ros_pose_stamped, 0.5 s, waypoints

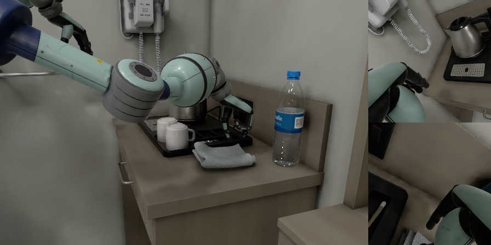R 618 -568 862, -1 2 -100, 58 -81 -2, 14, tips 15 26 124, 15 67 125, 6 44 74, -10 40 66. L 483 -84 1092, 0 0 -100, -100 0 0, 96, tips 15 12 123, 21 -106 124, 4 -106 125, -13 -107 122. Camera -191 -787 1135, 86 42 -27, 44 -90 0
right_pose: {position: {x: 0.6179, y: -0.5678, z: 0.8618}, orientation: {x: -0.952, y: -0.305, z: 0.002, w: 0.012}}
right_gripper: {position: 0.0140}
right_thumb: {thumb_x: 0.0152, thumb_y: 0.0265, thumb_z: 0.1243}
right_index: {index_x: 0.0153, index_y: 0.0672, index_z: 0.1254}
right_middle: {middle_x: 0.0065, middle_y: 0.0438, middle_z: 0.0740}
right_ring: {ring_x: -0.0100, ring_y: 0.0400, ring_z: 0.0657}
left_pose: {position: {x: 0.4828, y: -0.0837, z: 1.0920}, orientation: {x: -0.708, y: 0.707, z: 0.000, w: 0.001}}
left_gripper: {position: 0.0960}
left_thumb: {thumb_x: 0.0150, thumb_y: 0.0120, thumb_z: 0.1231}
left_index: {index_x: 0.0211, index_y: -0.1056, index_z: 0.1242}
left_middle: {middle_x: 0.0040, middle_y: -0.1062, middle_z: 0.1253}
left_ring: {ring_x: -0.0126, ring_y: -0.1069, ring_z: 0.1215}

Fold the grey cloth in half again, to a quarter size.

right_pose: {position: {x: 0.5870, y: -0.5809, z: 0.8979}, orientation: {x: -0.924, y: -0.383, z: -0.001, w: 0.000}}
right_gripper: {position: 0.0138}
right_thumb: {thumb_x: 0.0153, thumb_y: 0.0273, thumb_z: 0.1245}
right_index: {index_x: 0.0153, index_y: 0.0674, index_z: 0.1257}
right_middle: {middle_x: 0.0064, middle_y: 0.0434, middle_z: 0.0745}
right_ring: {ring_x: -0.0100, ring_y: 0.0402, ring_z: 0.0651}
left_pose: {position: {x: 0.4827, y: -0.0838, z: 1.0920}, orientation: {x: -0.708, y: 0.707, z: 0.000, w: 0.001}}
